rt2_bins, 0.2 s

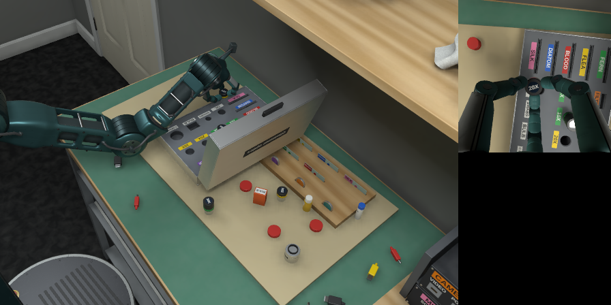R 684 -107 975, 43 5 -90, -43 -87 -25, 23, tips 0 -22 152, 17 10 151, -16 9 151. Base. Camera -47 -887 1900, 47 48 -75, 73 -69 1

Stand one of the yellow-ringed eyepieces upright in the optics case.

0 91 111 130 127 137 119 240 128 128 128 128 127 128 128 128 128 128 128 128
